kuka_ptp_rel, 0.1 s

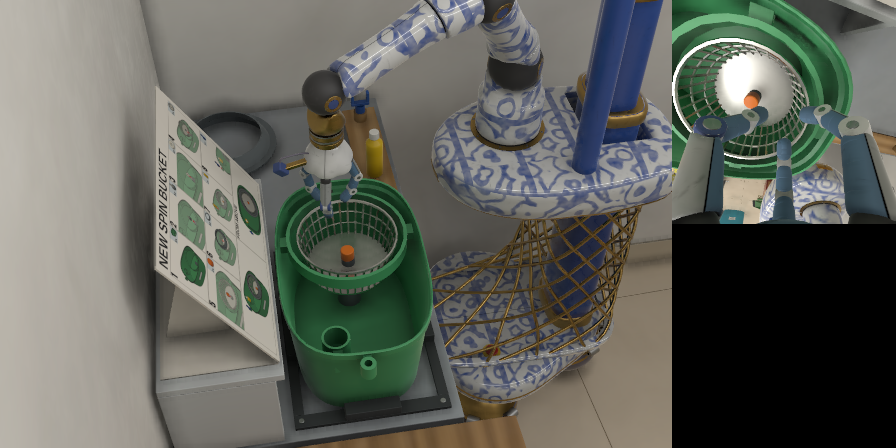R joints -58 31 -38 86 19 69 122, 482 264 229, 1 -1 -100, -25 -97 1, 40, tips 0 -28 147, 24 14 146, -24 14 146. Torso joints 529. Base. Camera 592 1432 1386, -7 -69 -72, -99 14 -4

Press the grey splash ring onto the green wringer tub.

PTP_REL {A1 2.23, A2 -0.54, A3 0.56, A4 -0.09, A5 -0.70, A6 0.43, A7 -5.23}
GRIP(40.6)
